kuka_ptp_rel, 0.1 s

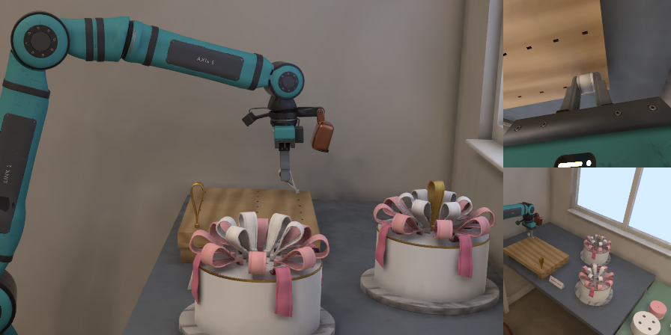R joints 4 8 95 -1 73 15, 750 -55 111, 6 -2 -100, 34 94 0, 22. Base. Camera 38 -1865 521, 32 93 -20, 95 -32 3

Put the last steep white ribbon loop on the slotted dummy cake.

PTP_REL {A1 0.01, A2 0.06, A3 -0.06, A4 0.00, A5 0.03, A6 -0.02}
GRIP(19.2)
